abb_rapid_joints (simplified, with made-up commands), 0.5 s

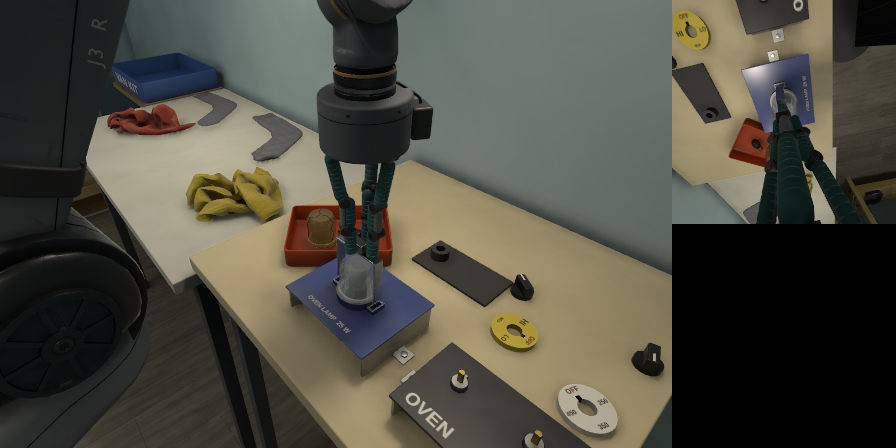R joints -27 17 19 111 -16 57 55, 526 127 146, 1 0 -100, -86 -50 -1, 18. Torso joints 777. Camera 235 -182 474, 51 64 -58, 77 -63 -2
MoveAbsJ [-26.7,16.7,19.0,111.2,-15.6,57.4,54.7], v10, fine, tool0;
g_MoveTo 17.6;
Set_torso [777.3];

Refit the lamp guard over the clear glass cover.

MoveAbsJ [-26.2,17.3,18.2,113.6,-13.2,54.6,53.3], v20, fine, tool0;
g_MoveTo 8.3;
